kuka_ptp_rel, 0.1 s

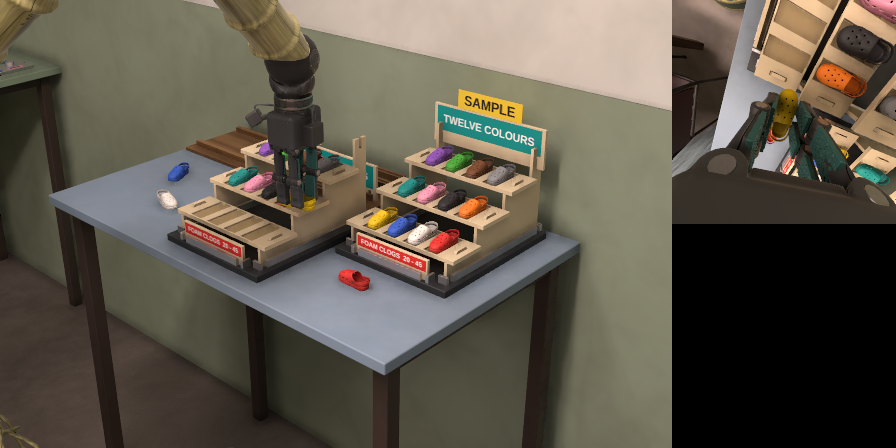R joints 154 41 3 116 -55 -48 -77, 628 -426 146, 1 0 -100, 97 23 0, 26. Torso joints 615. Base. Camera -283 -1617 793, 58 69 -43, 76 -65 -2

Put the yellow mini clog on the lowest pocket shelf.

PTP_REL {A1 -0.02, A2 -0.06, A3 1.04, A4 0.81, A5 -0.64, A6 -0.28, A7 -2.54}
GRIP(23.0)
